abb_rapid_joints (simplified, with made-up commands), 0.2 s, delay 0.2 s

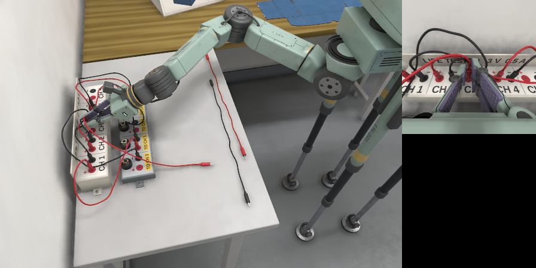R joints 43 101 -89 94 -133 52 66, 980 60 95, 88 7 -46, 8 -100 0, 10. Torso joints 569. Base. Camera 728 667 772, -7 -61 -79, -99 12 0
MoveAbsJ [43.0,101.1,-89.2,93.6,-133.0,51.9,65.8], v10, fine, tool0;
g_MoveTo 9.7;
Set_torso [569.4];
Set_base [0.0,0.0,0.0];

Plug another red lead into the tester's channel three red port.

MoveAbsJ [43.1,99.7,-90.3,94.2,-134.8,51.9,66.6], v60, fine, tool0;
g_MoveTo 5.3;
Set_base [0.0,0.1,0.0];
